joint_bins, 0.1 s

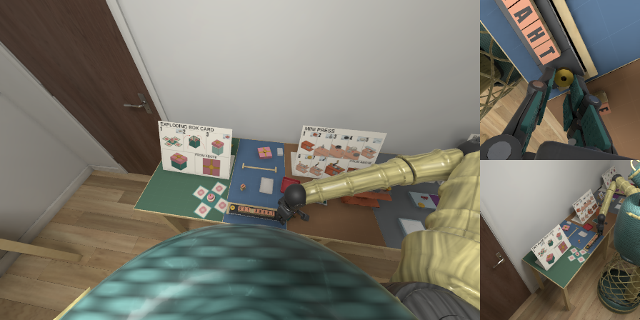R joints 90 54 48 141 -125 -65 58, 394 -201 49, 0 0 -100, 59 -80 0, 23. Torso joints 779. Base. Camera 126 0 822, 62 1 -78, 2 -100 0

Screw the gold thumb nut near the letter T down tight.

135 125 120 128 128 133 92 83 126 128 128 128
